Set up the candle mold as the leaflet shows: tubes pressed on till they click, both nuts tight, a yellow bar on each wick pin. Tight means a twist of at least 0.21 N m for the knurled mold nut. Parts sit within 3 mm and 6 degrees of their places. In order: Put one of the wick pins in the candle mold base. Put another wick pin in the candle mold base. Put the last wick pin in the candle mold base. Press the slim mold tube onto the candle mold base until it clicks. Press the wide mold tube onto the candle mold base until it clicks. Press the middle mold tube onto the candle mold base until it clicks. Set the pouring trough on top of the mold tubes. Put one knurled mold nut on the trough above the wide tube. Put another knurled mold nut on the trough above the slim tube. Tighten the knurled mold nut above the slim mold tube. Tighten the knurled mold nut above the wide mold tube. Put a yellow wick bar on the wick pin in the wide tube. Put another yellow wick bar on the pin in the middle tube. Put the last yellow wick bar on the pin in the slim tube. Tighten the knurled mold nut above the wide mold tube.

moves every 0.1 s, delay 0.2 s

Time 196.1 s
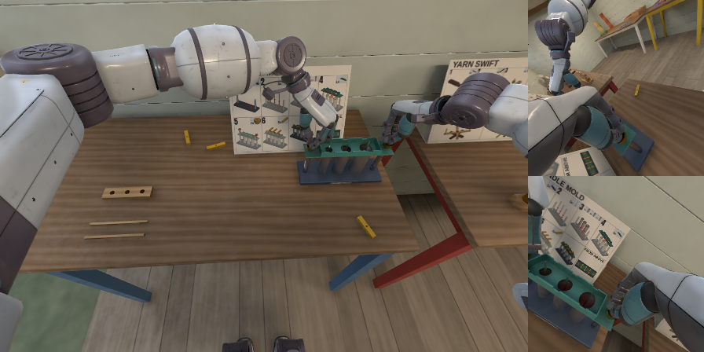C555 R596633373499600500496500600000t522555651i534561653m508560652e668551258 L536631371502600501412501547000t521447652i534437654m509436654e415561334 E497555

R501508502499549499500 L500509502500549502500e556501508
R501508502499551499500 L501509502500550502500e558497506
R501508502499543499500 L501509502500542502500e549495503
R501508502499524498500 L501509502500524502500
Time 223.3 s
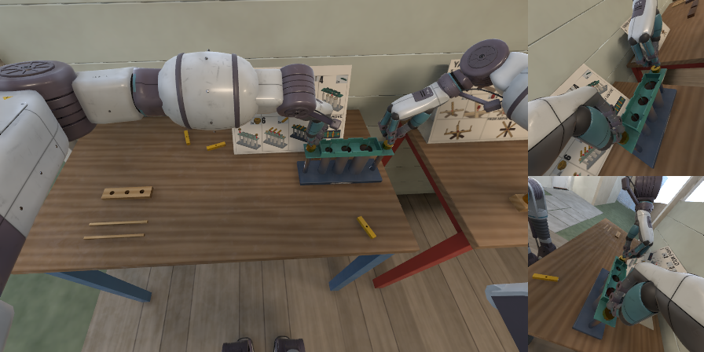C555 R596631373500600502400500496000t522558651i535562654m508560652e661563272 L536630370501600499452499412000t521446652i534436654m508436654e406566330 E497555

R499501501498447498500e470507546 L501501500501447502500e555518508
R499501501498447498500 L501502499501447502500e558515507
R499503501498459498500 L501505498500458503500e547509504
R499511500498480498500 L501510498500479503500e527506501
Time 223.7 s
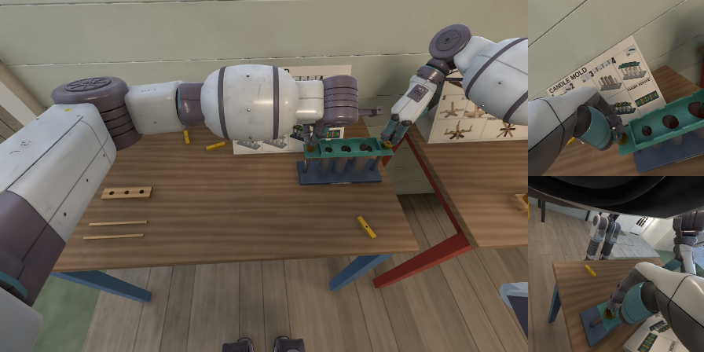C555 R597632372499600501432500427000t522558651i535562654m508560652e649568290 L536631370503600499527498404000t521446652i534436654m508436654e424574332 E497555

R499512499499506499500 L500511499500507503500e498498500
R499508498499532499500 L499508499500533502500e470487500
R499507499499548499500 L499508499500548501500e453482499
R500507500500553500500 L499508499499553501500e448482496
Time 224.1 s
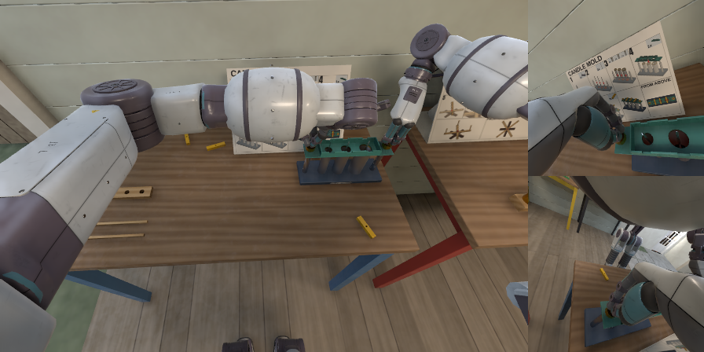C555 R596634373500600500443500418000t521558651i534561653m508560652e644570297 L536633371501600500541500409000t521446652i534437654m508436654e434576334 E497555

R500507500500553501500 L499508499499554501500e450484493
R501507500501552501500 L498508499499553500500e455484491
R500507500501549501500 L498508500498549500500e465485492
R500507500501543501500 L498508501498542500500e477485495
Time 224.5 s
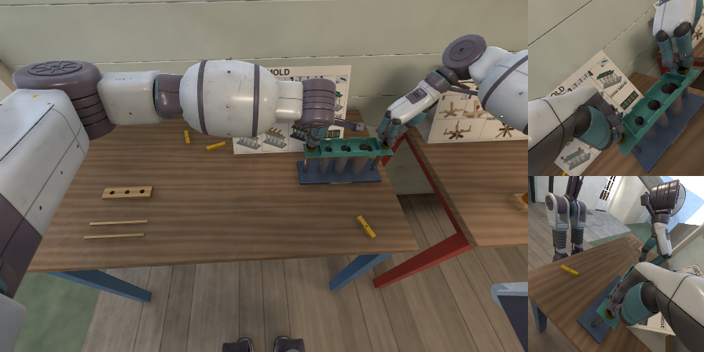C555 R596634373502600499404501471000t521558651i534560653m508560652e655568283 L537633371500600501475501403000t521446652i534437654m508436654e415567333 E497555

R500507500501538502500 L498509501499538500500e486484498
R499507500501534502500m500491495 L498508502499535500500
R499507501501532501500 L498508502499532500500
R499507501501530500500 L498508502499530501500
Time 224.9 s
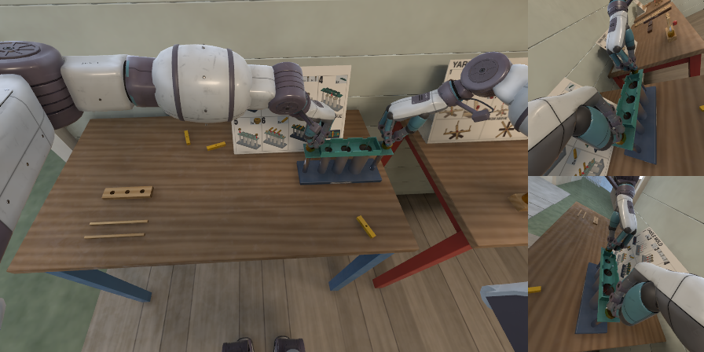C555 R597634373501600499409501542000t521558651i534561653m508560652e663561267 L537633371500600501418501443000t521446652i534437654m508436654e404559331 E497555

R499507501500530500500t502517492i496491496m498492495 L498508503499530501500
R499507501500530501500i496492496 L499508503499530501500
R499507502501530500500t503519491i496490496m499491495 L499508503499530501500e511527500
R499507502501530500500t504520491m500491495 L499508502500530501500e515527501
